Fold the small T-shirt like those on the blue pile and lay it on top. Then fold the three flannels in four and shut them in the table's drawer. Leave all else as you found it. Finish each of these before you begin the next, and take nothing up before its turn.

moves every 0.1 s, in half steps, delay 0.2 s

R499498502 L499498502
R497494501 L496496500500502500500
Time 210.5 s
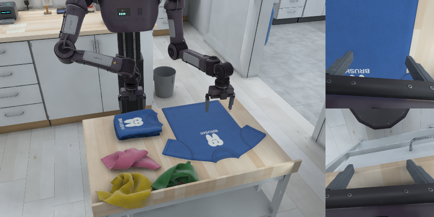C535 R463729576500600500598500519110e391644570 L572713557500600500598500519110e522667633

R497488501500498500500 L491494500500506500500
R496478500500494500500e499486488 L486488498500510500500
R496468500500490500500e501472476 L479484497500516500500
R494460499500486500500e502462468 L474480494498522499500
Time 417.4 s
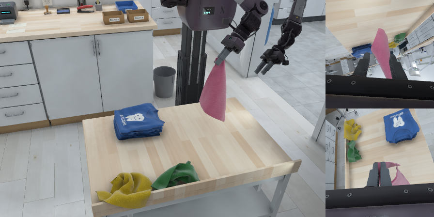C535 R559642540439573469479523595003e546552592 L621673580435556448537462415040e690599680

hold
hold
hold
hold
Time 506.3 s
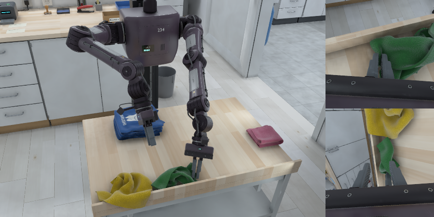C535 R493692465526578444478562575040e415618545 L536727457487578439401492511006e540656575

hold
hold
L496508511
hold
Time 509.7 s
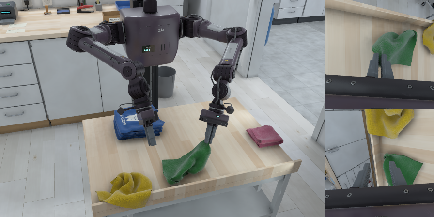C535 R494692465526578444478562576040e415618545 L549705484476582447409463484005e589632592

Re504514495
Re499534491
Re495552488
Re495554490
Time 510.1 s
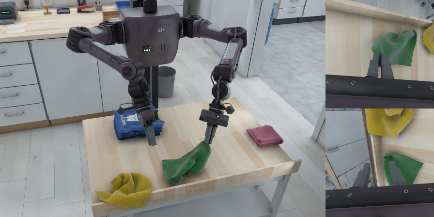C535 R494691465526578444478562575040e414621545 L549705485476582447409463484005e589632592

Re499552491
Re500552494
Re504554493
Re506556495
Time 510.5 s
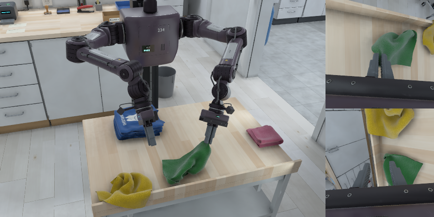C535 R494692465526578444478562576040e412632544 L549705484476582447409463484005e589632592

Re509552499
Re511552499 L499498502
Re515554500
Re518554502
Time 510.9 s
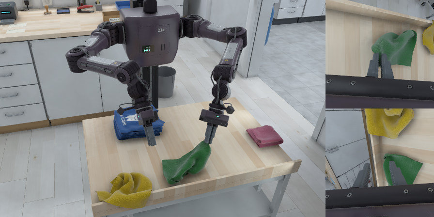C535 R493692464526579444478562576040e412641543 L549705484476582447409463484005e589632592

Re522550503
Re522550505
Re525550506
Re529548507
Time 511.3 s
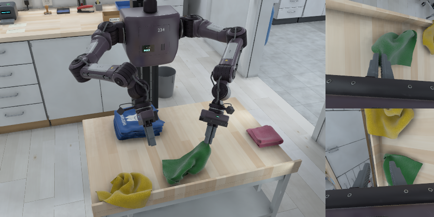C535 R494692464526579444478561576040e414652544 L549705484476582447409463484005e589632592

Re531546508
Re532546510
Re536544511
R501496503e538542514
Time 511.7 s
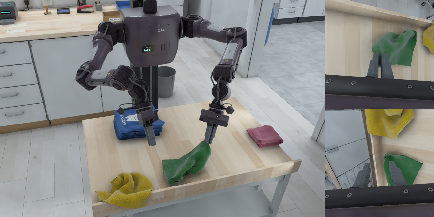C535 R493692465526579444478561576040e419663546 L549706484476582447409463484005e589632592

Re540540514
Re541538517
Re540536519
Re540532519
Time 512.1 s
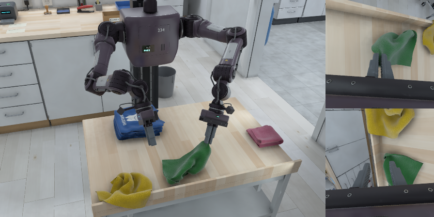C535 R494692464526579444478561576040e429675550 L549705484476582447409463484005e589632592

Re540532521
Re537530522
R499498504499502502490e533526521
R501500504502502501500e527516515
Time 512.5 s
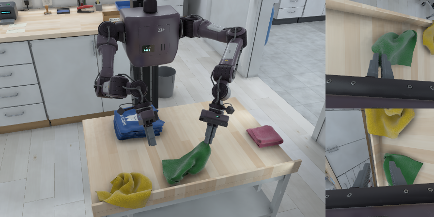C535 R494692464526579444478561576040e436681553 L549705484476582447409463484005e589632592

R504506508506502502500
R510514514512504502500
R515520519518508503500
R520528523524510505500e546484500
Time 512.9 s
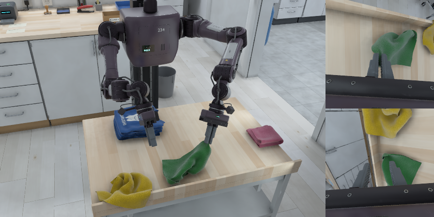C535 R495694466524582447479557579030e445684557 L549705484476582447409463484005e589632592

R523534526528510504500
R527538529532510504500
R526542531534512506500
R524542531532512506500
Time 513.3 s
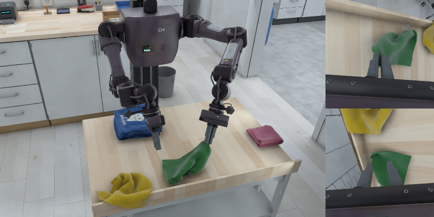C535 R499700470519590461483542589030e453682558 L549705484476582447409463484005e589632592

R521540527530510505500
R516538524526510504500
R511534518520508504500
R507532513514504502500
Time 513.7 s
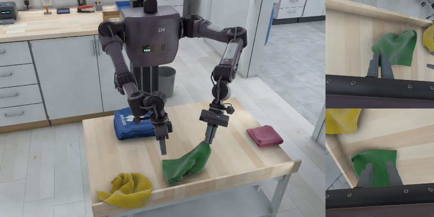C535 R505711476512598485490516598030e460675556 L550705484476582447409463484005e589632592

R501532509512502502500
R500532506510500501500
R501532504508500500500
R501530503506500500500
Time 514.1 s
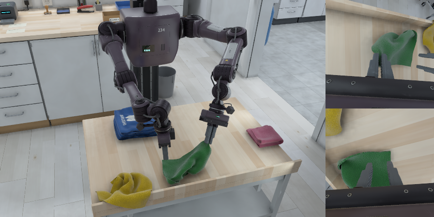C535 R506718477510599494492507599030e460672554 L549705484476582447409463484005e589632592

R499528504506500500500
R499522504504500499500
R499514504503500499500
R498506506
